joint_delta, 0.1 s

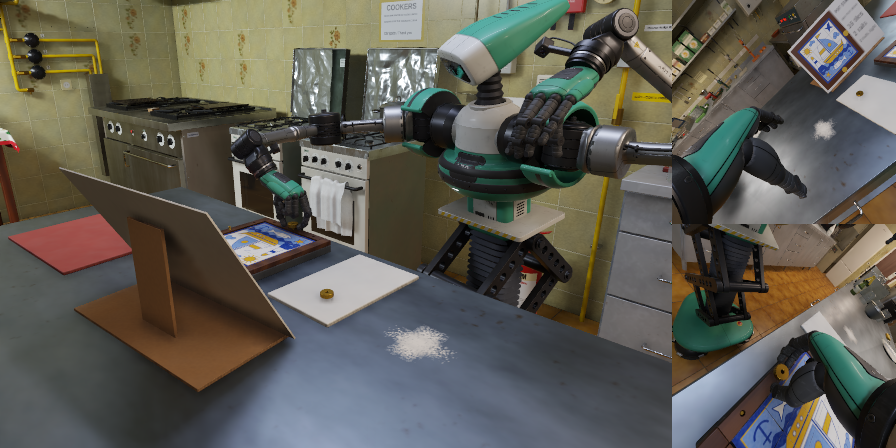R joints 93 44 -83 71 123 -95 -93, 519 -196 50, -1 2 -100, -54 84 2, 34, tips 16 23 124, 24 71 125, 6 71 125, -10 40 66, -22 39 59. L joints 102 99 -46 126 96 -88 29, 380 366 307, 16 0 -99, -99 0 -16, 96, tips 15 12 123, 21 -106 124, 4 -106 125, -13 -107 122, -28 -104 102. Torso joints 218. Base. Camera 1090 847 468, -53 -78 -34, -83 56 -1

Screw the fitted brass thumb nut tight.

R509481489477501472467501t500499500i500500500m500499500r500500500l500500500 L500499500501500499501500 B500500500
